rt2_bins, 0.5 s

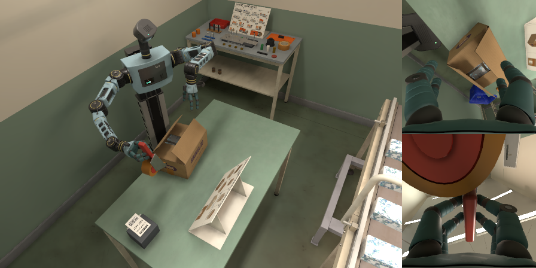R 753 -328 355, 84 53 12, -55 80 24, 15, tips 18 -14 130, 19 17 130, -19 17 130, -19 -14 130. L 511 64 326, 11 -20 -97, 98 -11 13, 109, tips 19 63 131, 19 -63 131, -19 -63 131, -19 63 131. Base. Camera 1640 -492 1338, -61 33 -72, 53 85 -6

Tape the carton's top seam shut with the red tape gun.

0 128 128 128 128 128 128 255 128 128 128 128 128 128 128 128 128 128 128 128 138 102 131 121 143 202 5 128 128 128 128 128 128 128 128 128 128 128 128 128 128 128
